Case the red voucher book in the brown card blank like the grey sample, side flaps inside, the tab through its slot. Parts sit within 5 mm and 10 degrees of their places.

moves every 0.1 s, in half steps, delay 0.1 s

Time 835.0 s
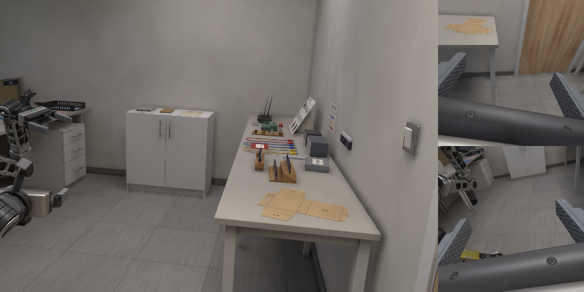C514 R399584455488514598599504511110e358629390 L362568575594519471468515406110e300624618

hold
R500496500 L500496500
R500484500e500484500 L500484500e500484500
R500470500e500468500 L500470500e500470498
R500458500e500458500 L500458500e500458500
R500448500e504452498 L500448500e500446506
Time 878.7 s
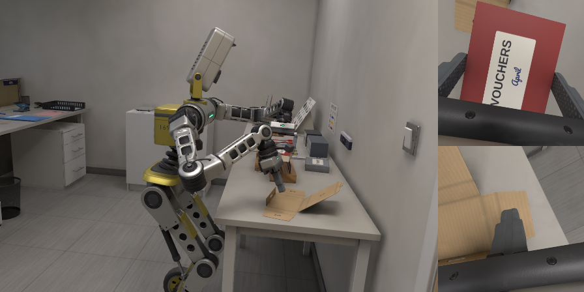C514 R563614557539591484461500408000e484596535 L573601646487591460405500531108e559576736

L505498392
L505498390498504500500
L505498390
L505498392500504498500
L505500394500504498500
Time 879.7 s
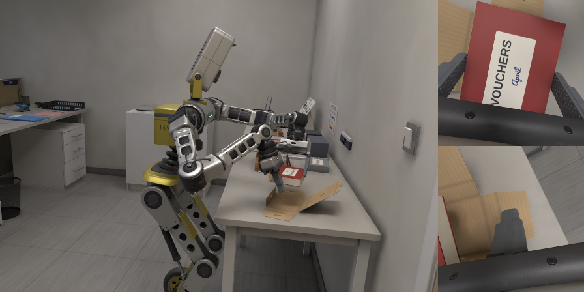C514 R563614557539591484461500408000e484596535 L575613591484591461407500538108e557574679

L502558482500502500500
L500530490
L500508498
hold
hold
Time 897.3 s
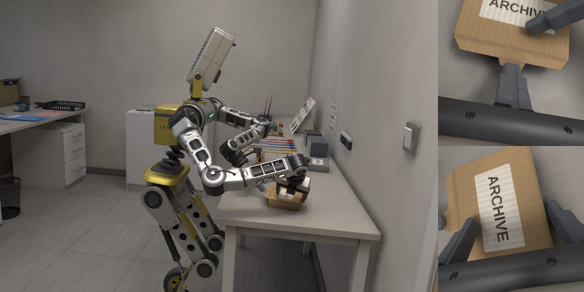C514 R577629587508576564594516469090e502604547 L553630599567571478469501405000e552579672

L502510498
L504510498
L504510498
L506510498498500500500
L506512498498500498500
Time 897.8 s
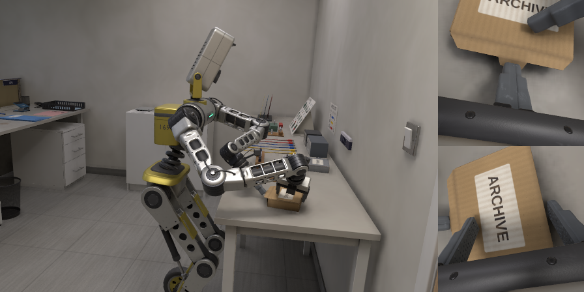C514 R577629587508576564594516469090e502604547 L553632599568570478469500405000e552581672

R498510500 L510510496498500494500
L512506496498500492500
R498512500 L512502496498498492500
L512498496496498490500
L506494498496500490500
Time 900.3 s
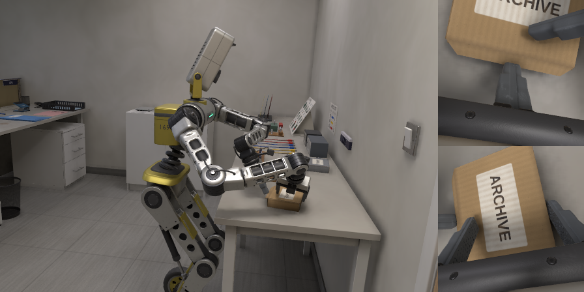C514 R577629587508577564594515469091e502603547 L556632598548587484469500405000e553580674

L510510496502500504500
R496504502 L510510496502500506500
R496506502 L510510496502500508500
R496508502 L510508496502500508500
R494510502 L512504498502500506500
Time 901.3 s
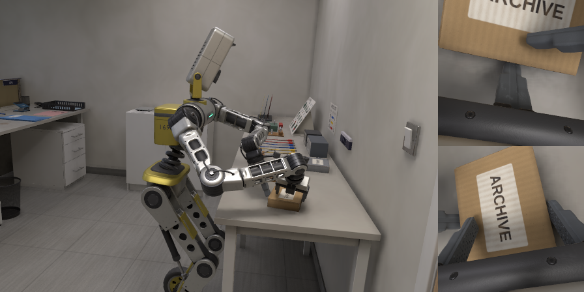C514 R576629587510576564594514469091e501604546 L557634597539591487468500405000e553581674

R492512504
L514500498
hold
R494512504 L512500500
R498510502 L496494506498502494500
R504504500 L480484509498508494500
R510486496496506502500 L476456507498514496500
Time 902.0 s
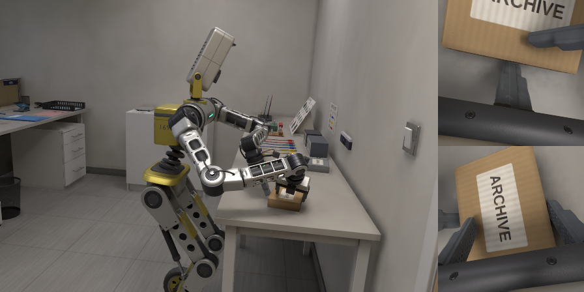C514 R577629587508577564594516469091e502604547 L555632598540590485466500406000e554581675

R510464490492514498500 L488432510498516496500
R493448478490520496500 L499430528498518496500
R475442463490524494500 L505440548498518496540
R463446453490526496500 L510450562498518496540
R457450451488526496500 L514456566498518496540
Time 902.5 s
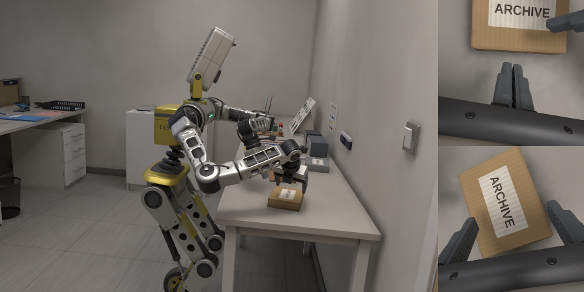C514 R573616579522581554586509450090e494598539 L555615608541588476451499413033e560572687

R455452449488526496500 L514458568498516496527
R455454449490524496500 L512458566498516496500
R463460457492520496500 L511464556500514498500
R471468465492516498500 L509472544500510498500
R483484480496510500500e476486491 L505486524500506498500
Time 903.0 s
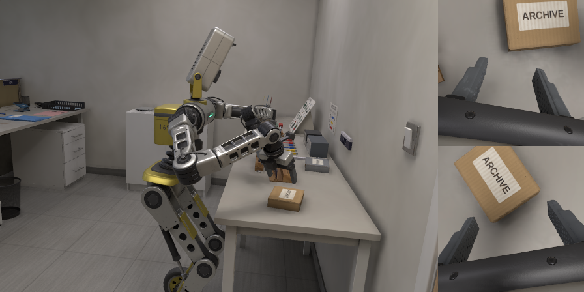C514 R562605567536585540574500433090e478588531 L558604624540586469439500421060e564568706

L502496508
hold
R502500500
hold
hold
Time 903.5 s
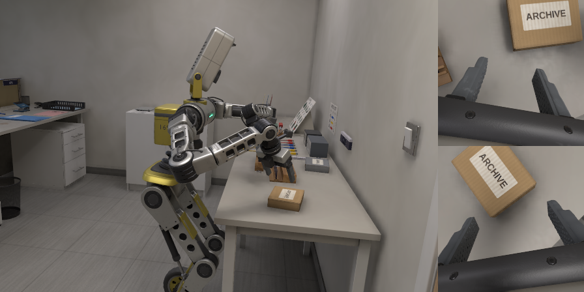C514 R562604566536585539573500432090e478588531 L558604625540586469438500421060e564568708

hold
hold
hold
hold
hold
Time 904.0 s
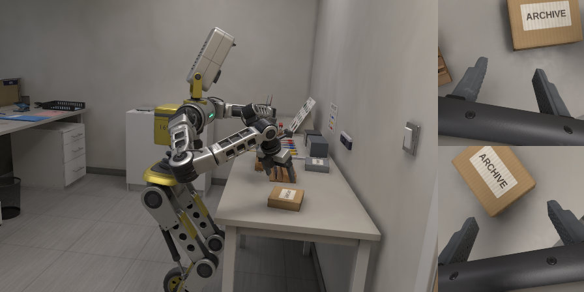C514 R562604566536585539573500432090e478588531 L558604625540586469438500421060e564568708

hold
hold
hold
hold
hold
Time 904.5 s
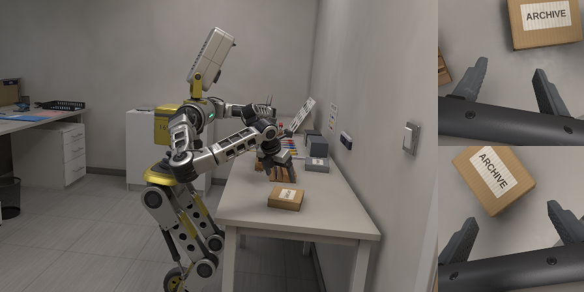C514 R562604566536585539573500432090e478588531 L558604625540586469438500421060e564568708

done
